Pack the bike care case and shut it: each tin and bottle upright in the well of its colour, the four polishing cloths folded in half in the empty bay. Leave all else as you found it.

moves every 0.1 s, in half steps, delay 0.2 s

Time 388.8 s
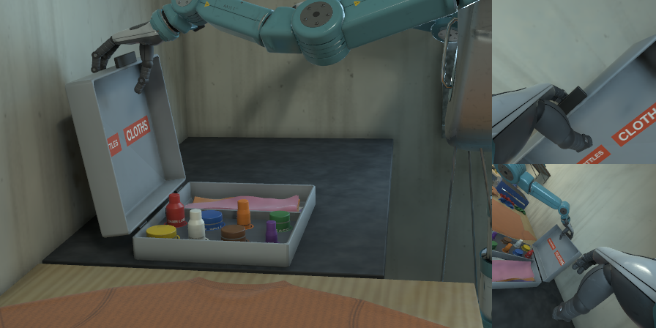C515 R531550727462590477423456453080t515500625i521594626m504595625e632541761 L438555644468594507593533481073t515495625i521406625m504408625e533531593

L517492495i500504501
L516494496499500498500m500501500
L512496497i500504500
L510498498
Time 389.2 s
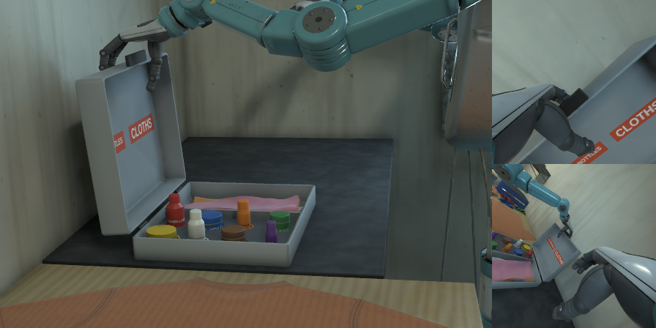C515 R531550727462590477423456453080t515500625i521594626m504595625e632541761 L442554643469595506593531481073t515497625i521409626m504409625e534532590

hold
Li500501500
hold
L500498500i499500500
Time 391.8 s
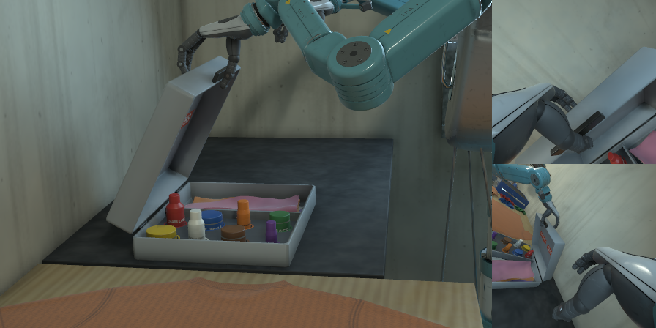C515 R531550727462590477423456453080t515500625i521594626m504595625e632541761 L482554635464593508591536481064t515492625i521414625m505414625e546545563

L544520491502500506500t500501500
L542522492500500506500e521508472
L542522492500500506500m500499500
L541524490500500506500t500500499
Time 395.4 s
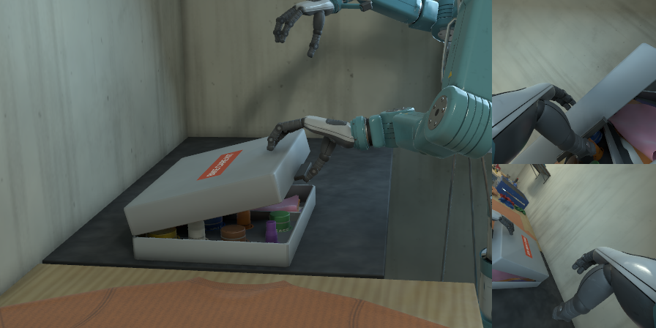C515 R531550727462590477423456453080t515500625i521594626m504595625e632542761 L521597627432572514570570486080t515501624i521407626m504406625e583563547

L504532499500500506500t500499500e502508510
L504530499502500506500t500499500i500498500m500498500
L502528499502500506500
L502526499500500506500
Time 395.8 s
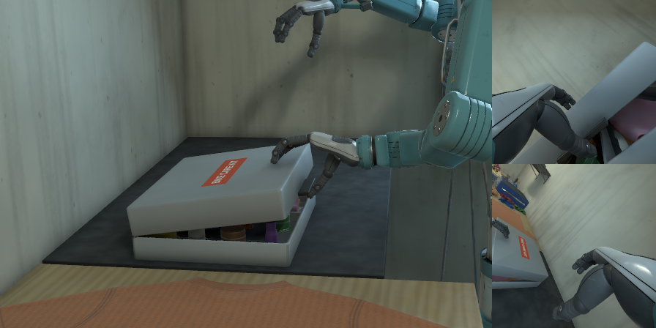C515 R531550727462590477423456453080t515500625i521594626m504595625e632542761 L522604627428568515567573486085t515504624i521405626m504405625e585565549

L503524501t500498501m500499500
L502520499501500504500i500499500
L500518500501500504500
L500518500501500504500m500499500
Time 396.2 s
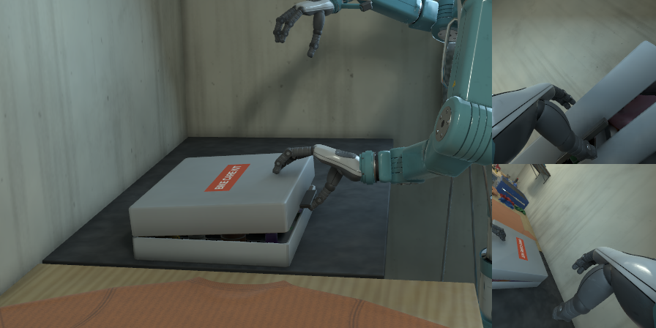C515 R531550727462590477423456453080t515500625i521594626m504595625e632542761 L523610627426565515564576487087t515505624i521403626m504403625e586567551

L500516500
L500514500501500502500m500499500
L500514500
L500512500500500500500t500501500
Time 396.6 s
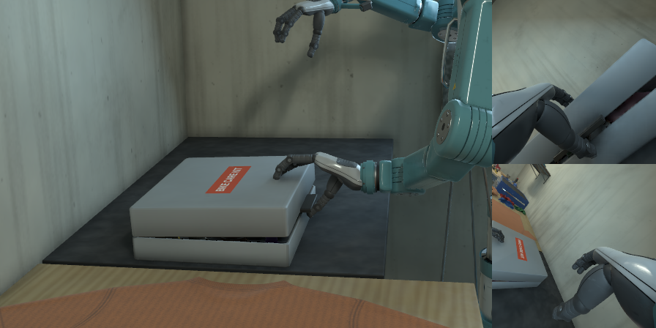C515 R531550727462590477423456453080t515500625i521594626m504595625e632541761 L523613627424563516561578488087t515503625i522401625m504402625e587568553

L500512500498500501500
Li499503501
Lt500501500m499503501
L499508498m500504501
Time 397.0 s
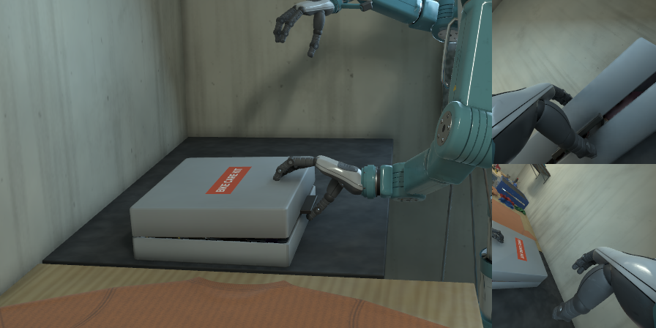C515 R531550726462590477423456453080t515500625i521594626m504595625e632542761 L523614627422561516559580488090t515504625i521399625m504399625e587569554

Li500505501
Lm500505501
L497510499i500506501
L497512499i500506501m500506501
L499514498i500506501
L499516498i500506501m500506501
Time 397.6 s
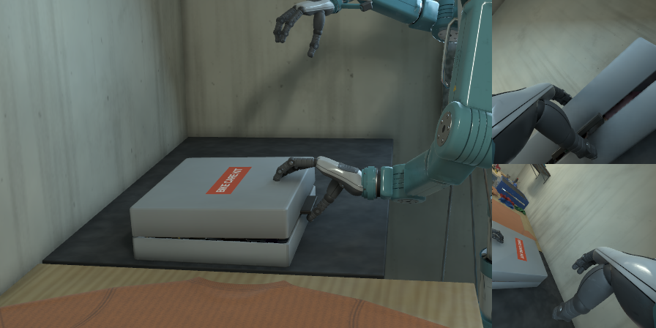C515 R531550727462590477423456453080t515500625i521594626m504595625e632542761 L523614627422560516559580488090t515505625i521400625m504400625e587569554

L498512501m500503500
L500514500
L500516500
L499516498i500504501
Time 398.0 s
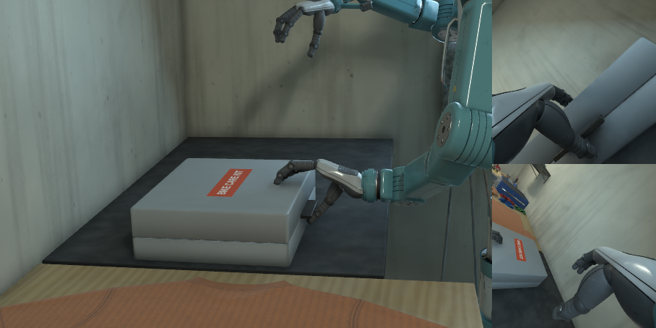C515 R531550726462590477423456453080t515500625i521594626m504595625e632542761 L523615627422560516559580488089t515505625i521401625m504401625e587569555

L499516498i500505501
Li500506502m501506501
Li500508502m501507501
Lm501508501
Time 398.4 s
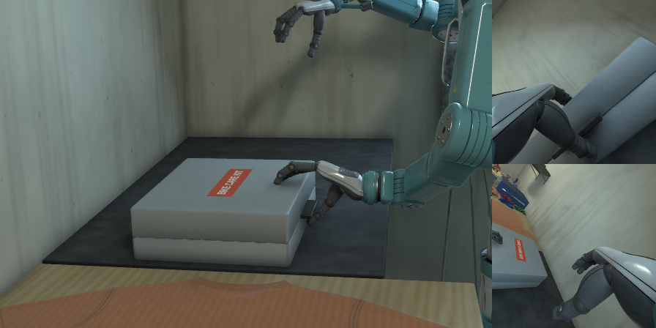C515 R531550727462590477423456453080t515500625i521594626m504595625e632542761 L523616627421560516558580488091t515505625i521399625m504399625e587570555

Li501509501m500509501
L497510499i501510501
L498506501i500510502m500510502
L498502501m500510501
L500500500i500509502
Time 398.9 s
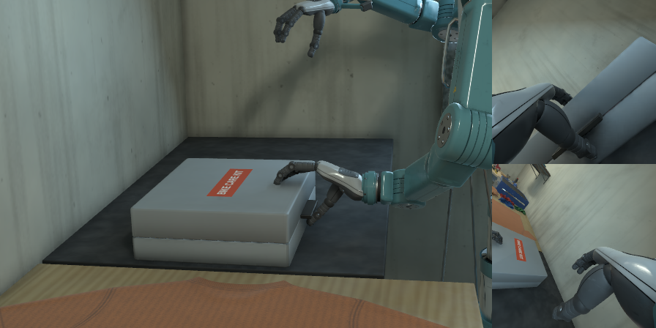C515 R531550727462590477423456453080t515500625i521594626m504595625e632542761 L523616627421560516558580488089t515505625i521401625m504401625e587570555

L499498498
L500498500
L500498500t500498500i500505501m501505500
Lt500496500m501504500
